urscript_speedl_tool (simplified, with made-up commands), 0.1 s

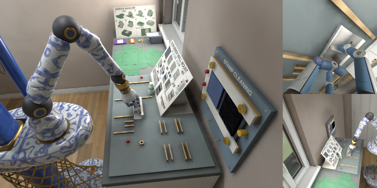R -69 767 723, 28 96 2, 95 -28 9, 47, tips 0 28 102, 30 15 148, -29 15 148. Base. Camera 801, -3 67 74, 100 4 0

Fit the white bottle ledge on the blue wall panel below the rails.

speedl(in_tool([0.000, 0.000, 0.000, 0.00, 0.00, 0.00]), a=5)
rq_move(200)
set_thumb([0.000, 0.000, 0.000])
set_index([0.003, 0.014, 0.003])
set_middle([0.004, 0.014, 0.004])
set_base([0.000, 0.000, 0.00])
